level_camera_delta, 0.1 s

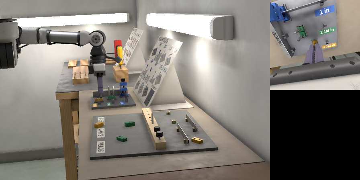R -165 341 1626, 0 100 0, 13 0 -99, 5. Base. Camera 404, -1 21 98, 100 5 0

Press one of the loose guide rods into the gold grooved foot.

R500500500500500500495 B500500500
